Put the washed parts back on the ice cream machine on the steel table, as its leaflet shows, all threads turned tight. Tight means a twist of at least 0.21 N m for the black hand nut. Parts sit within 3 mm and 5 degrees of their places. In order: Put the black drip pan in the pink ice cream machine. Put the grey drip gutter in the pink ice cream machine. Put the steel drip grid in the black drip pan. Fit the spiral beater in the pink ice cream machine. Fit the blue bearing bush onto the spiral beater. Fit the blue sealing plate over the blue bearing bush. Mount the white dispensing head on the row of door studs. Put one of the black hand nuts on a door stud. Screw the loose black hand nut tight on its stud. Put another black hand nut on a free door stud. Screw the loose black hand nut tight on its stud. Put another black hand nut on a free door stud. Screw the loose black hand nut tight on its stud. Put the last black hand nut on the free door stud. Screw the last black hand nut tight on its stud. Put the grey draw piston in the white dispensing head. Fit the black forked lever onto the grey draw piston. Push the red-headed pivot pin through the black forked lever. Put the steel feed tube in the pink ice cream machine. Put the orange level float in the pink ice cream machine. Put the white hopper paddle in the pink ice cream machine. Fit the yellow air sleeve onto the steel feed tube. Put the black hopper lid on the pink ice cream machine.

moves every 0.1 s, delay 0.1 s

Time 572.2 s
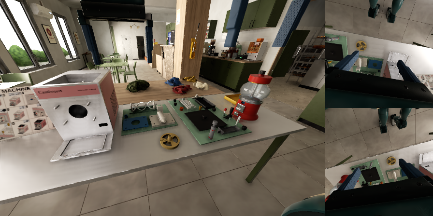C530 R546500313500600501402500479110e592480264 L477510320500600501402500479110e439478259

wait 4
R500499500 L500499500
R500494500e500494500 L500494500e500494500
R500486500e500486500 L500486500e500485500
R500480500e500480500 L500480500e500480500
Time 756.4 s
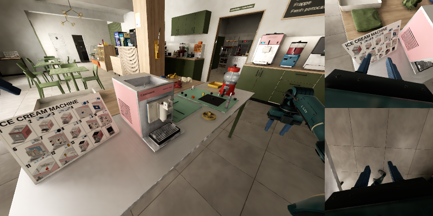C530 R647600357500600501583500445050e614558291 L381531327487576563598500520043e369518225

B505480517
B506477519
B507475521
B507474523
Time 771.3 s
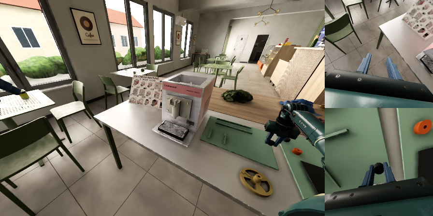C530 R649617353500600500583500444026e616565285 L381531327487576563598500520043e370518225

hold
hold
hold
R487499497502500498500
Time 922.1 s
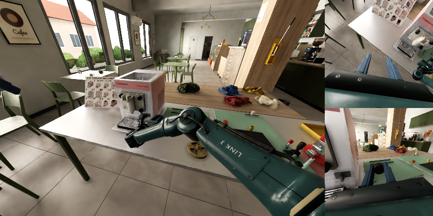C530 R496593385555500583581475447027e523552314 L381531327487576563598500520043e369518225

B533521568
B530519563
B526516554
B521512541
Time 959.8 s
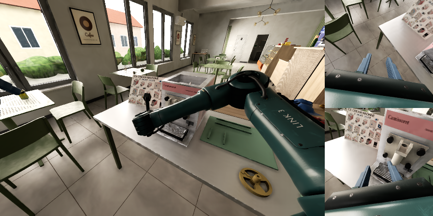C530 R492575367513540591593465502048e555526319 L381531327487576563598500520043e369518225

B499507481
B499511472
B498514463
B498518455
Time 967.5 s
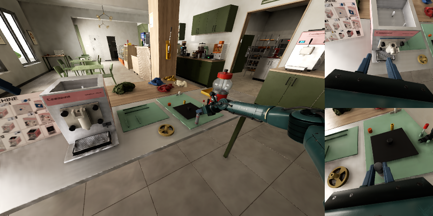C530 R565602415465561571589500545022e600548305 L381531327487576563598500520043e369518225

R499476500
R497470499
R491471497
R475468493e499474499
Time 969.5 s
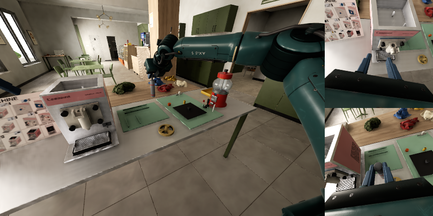C530 R481531392464561571589500545022e558502308 L381531327487576563598500520043e369518225

R491493497
hold
hold
hold
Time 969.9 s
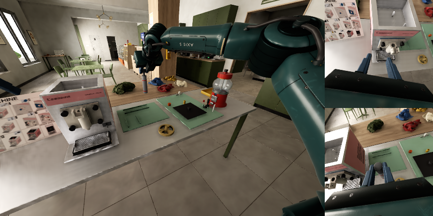C530 R476528390464561571589500545022e556502308 L381531327487576563598500520043e369518225

hold
B499501502
B498506507
R499500500 B496513513
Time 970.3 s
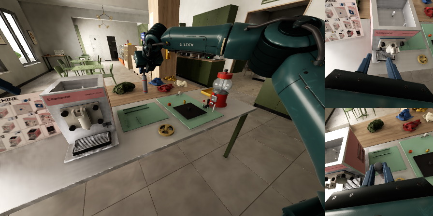C530 R476528390464561571589500545022e556502308 L381531327486576563598501520043e369518225

B493520520
B490525526
B489529531
B488531533
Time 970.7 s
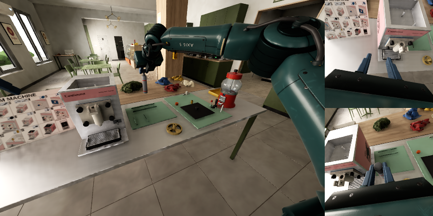C530 R476528390464561571589500545022e553502308 L381531327486576563598500520043e368518222

B487533535
B487533535
B487532534
B488530532
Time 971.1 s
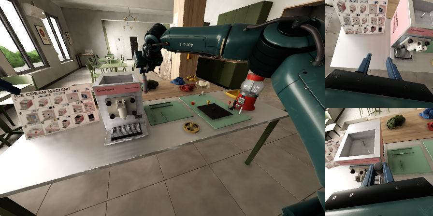C530 R476528390464561571589500545022e553502308 L381531327487576563598500520043e368518222

B490526528
B493520522
B495514515
B497508508
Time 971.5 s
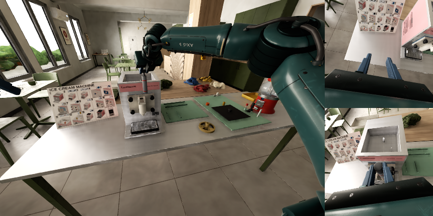C530 R476528390465561571589500545022e556502308 L381531327487576563598500520043e370518225

hold
hold
hold
hold
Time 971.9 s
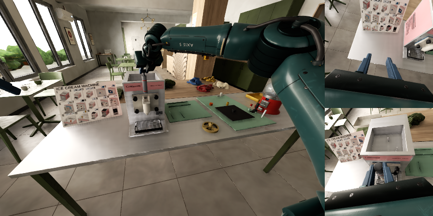C530 R476528390464561571589500545022e556502308 L381531327487576563598500520043e369518225

hold
hold
hold
R498507512
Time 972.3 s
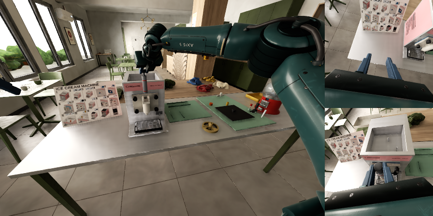C530 R476528390464561571589500545022e556502308 L381531327487576563598500520043e369518225

R495514523
R494518528
R495516526
R498510515
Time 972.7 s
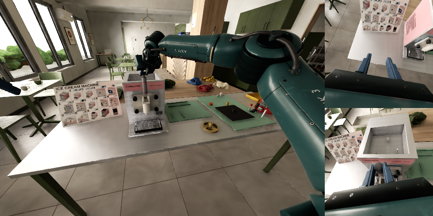C530 R474534400464561570589500545022e548510312 L381531327487576563598500520043e369518225

hold
R500499500
hold
hold
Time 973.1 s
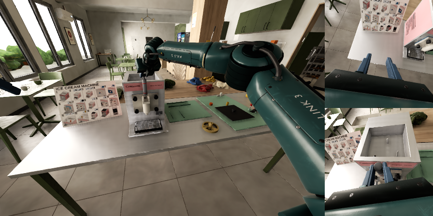C530 R474536402464561571589500545022e547511313 L381531327487576563598500520043e369518225

hold
hold
R500500500
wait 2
R500501500
R500503500499500500500
R500505500
R500506500
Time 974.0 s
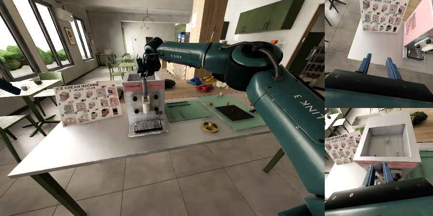C530 R474537402464562570589501545022e547511313 L381531327487576563598500520043e369518225

R500505500
R500505500
R500505500
R500506500
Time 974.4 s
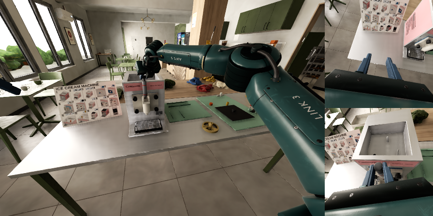C530 R473539402464562570589501545022e548512313 L381531327487576563598500520043e369518225

R500505500
R500505500
R500505500
R500505500
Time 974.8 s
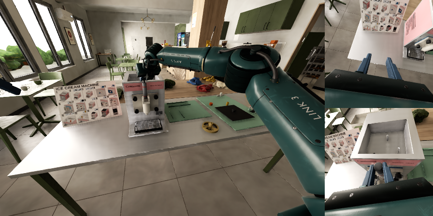C530 R473542403464562570589500545022e548513314 L381531327487576563598500520043e369518225

R500505499
R500505499
R501505500
R500506500
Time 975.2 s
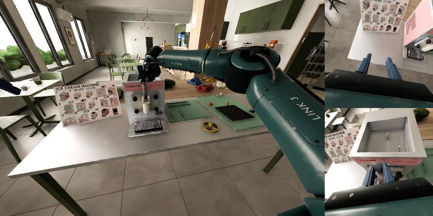C530 R473544402464562570589501545022e549513314 L381531327487576563598500520043e369518225

R500506500
R500506500
R500505500
R500505500
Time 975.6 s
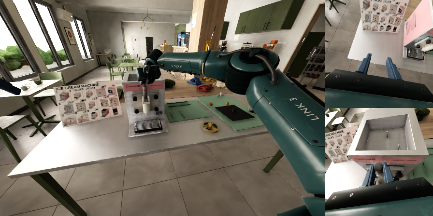C530 R473547402464562570589500545022e549514314 L381531327487576563598500520043e369518225

R500505500
R500505500
R500505500
R500505500
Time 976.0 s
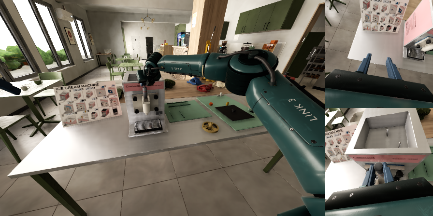C530 R473549402464562570589501545022e549515315 L381531327487576563598500520043e369518225

R500505500
R500505499
R500505499
R500505500
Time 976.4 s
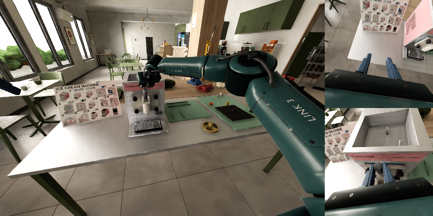C530 R473551402464562570589501545022e550515315 L381531327487576563598500520043e369518225

R500506500
R500506500
R500505500
R500505500
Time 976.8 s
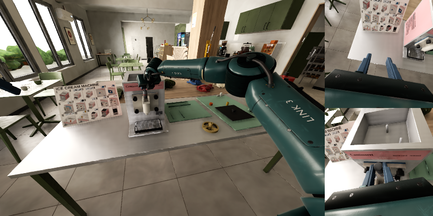C530 R473554402464562570589500545022e550516315 L381531327487576563598500520043e369518225

R500505500
R500505500
R500505500
R500505500
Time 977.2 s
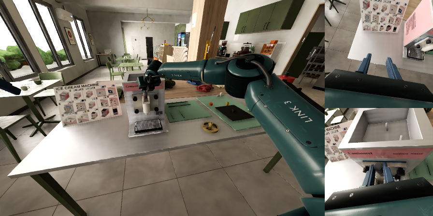C530 R473556402464562570589501545022e550517316 L381531327487576563598500520043e369518225

R500505500
R500505500
R501505500
R501506500
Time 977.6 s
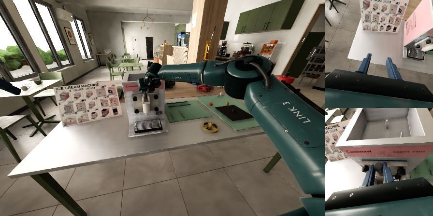C530 R473559402464562570589501545022e550518316 L381531327487576563598500520043e369518225

R500506500
R500505500
R500505499
R500505500
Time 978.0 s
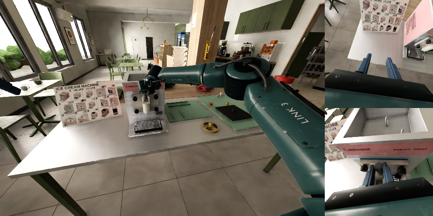C530 R473561402465562570589500545022e550519316 L381531327487576563598500520043e369518225

R500505500
R500505500
R500505499
R500505500
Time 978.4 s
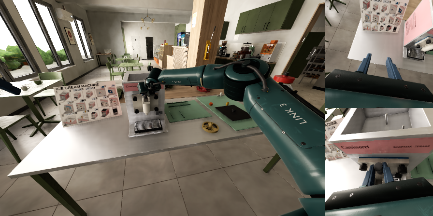C530 R473563402464562570589500545022e550520317 L381531327487576563598500520043e369518225

R500504500e498498499
hold
hold
hold
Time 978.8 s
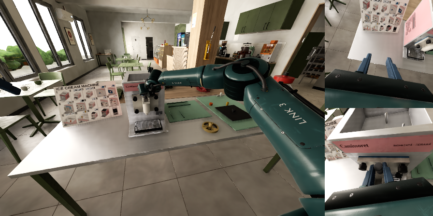C530 R473564403464561571589501545022e550519316 L381531327487576563598500520043e369518225

R500501500
R501500499499500500518
hold
hold
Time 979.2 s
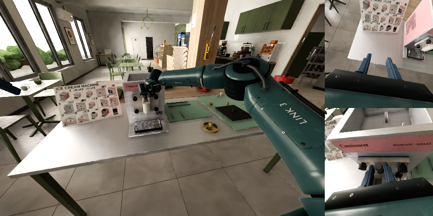C530 R474564402464562570589501545036e550519316 L381531327487576563598500520043e369518225

hold
hold
hold
R499488500
R500477500
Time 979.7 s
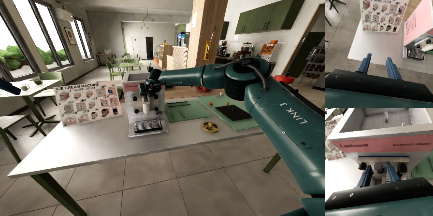C530 R473560402464562570589501545040e550518316 L381531327487576563598500520043e369518225

R501473500501500500500
R506478500
R524492498499498499500
R543506495497495498500
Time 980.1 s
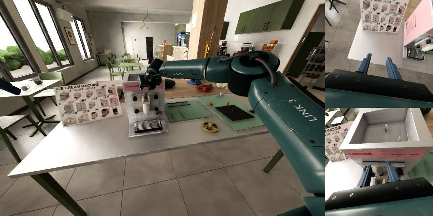C530 R478554402464562570589500546040e555515315 L381531327487576563598500520043e370518225

R554514494497494497500
R557517493497493497503
R557519493496493497500
R557519493496494497500e547512488
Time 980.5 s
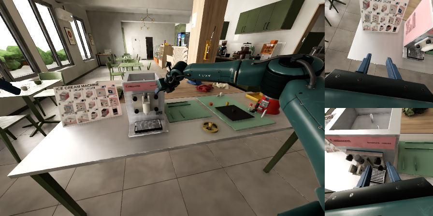C530 R502560399460567563584499554043e578518312 L381531327487576563598500520043e369518225

R557519493496494497500e543513486
R557518493496493497500e541516484
R557518493496493497500e537518484
R558519493497494497500e534518483
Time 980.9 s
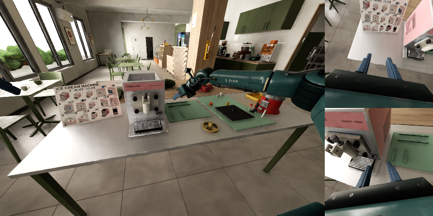C530 R528569395457572555578498562043e596525306 L381531327487576563598500520043e369518225

R557519493497494497500
R557519493496494497500
R557518493496494497500
R558518493497493497503
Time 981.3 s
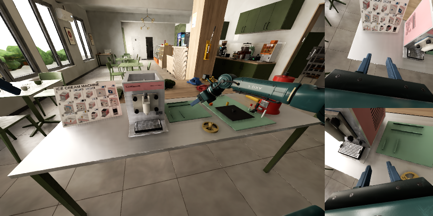C530 R556578392456577546571499570044e608533298 L381531327487576563598500520043e369518225

R557518493497493497500
R557518493496494497500
R558519493496494497500
R553517494497494497500
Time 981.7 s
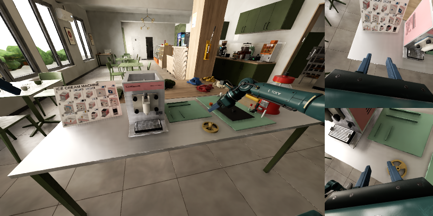C530 R579585389455580539565500576046e613538293 L381531327487576563598500520043e369518225

R533510496498496498500
R510503499
hold
hold
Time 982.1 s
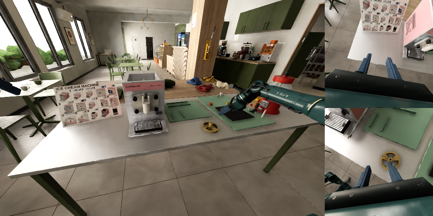C530 R588588388455582536562500578046e613540293 L381531327487576563598500520043e369518225

hold
B502498499
R499500500 B505495498
B508491497
B511488495
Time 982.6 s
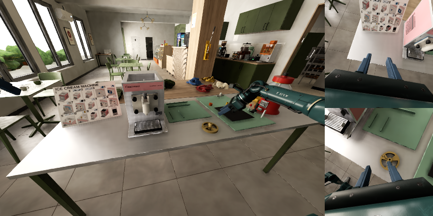C530 R587587388455582536562500578046e614540294 L381531327487576563598500520043e370518226

B514484493
B517481492
B519478491
B522475490
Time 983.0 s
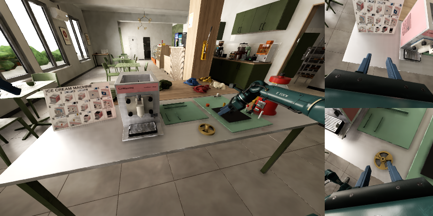C530 R587588388455582536562500578046e613540293 L381531327487576563598500520043e369518225

B524473489
B527470488
B529468487
B530466486
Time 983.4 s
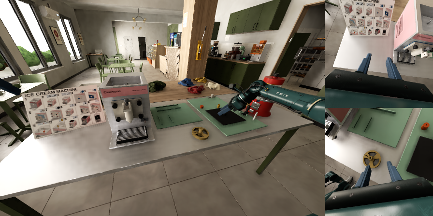C530 R587588388455582536562500578046e613540293 L381531327487576563598500520043e369518225

B531464485
B532463485
B533463485
B534462484
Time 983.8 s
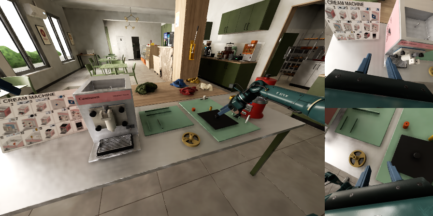C530 R587588388455582536562500578046e613540293 L381531327487576563598500520043e369518225

B535461484
B535461484
B534462485
B533462485
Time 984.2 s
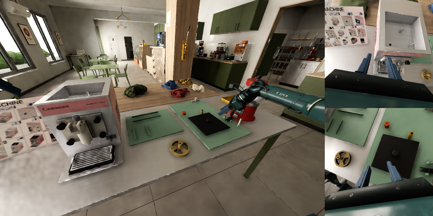C530 R587588388455582536562500578046e615540295 L381531327487576563598500520043e371518228

B532463485
B531464485
B529467486
B528469487
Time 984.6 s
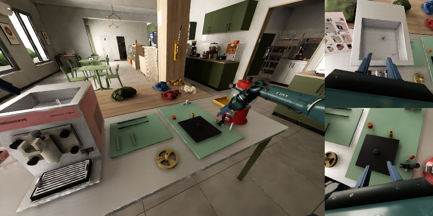C530 R587588388455582536562500578046e615540294 L381531327487576563598500520043e371518227

B527471488
B524473489
B521476490
B519479492
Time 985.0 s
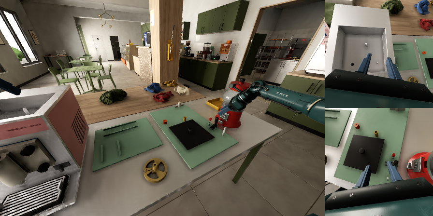C530 R587588388455582536562500578046e614540294 L381531327487577563598500520043e370518226

B516482493
B513486494
B510489495
B507492497
